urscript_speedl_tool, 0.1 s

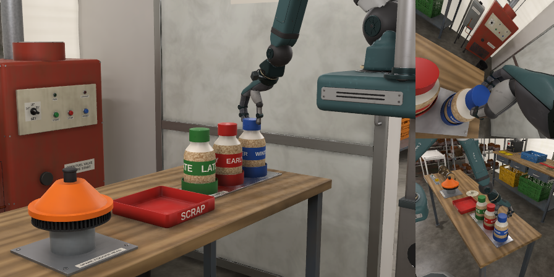R 138 244 1736, 0 100 0, -53 0 85, 55, tips 15 11 124, 22 81 125, 3 80 125. Camera 430, 0 17 98, 100 0 0

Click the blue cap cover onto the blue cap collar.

speedl(in_tool([-0.001, 0.004, -0.013, 0.00, 0.00, 0.00]), a=5)
rq_move(27)
set_thumb([0.000, -0.080, -0.005])
set_index([-0.005, 0.099, -0.005])
set_middle([0.005, 0.082, 0.000])
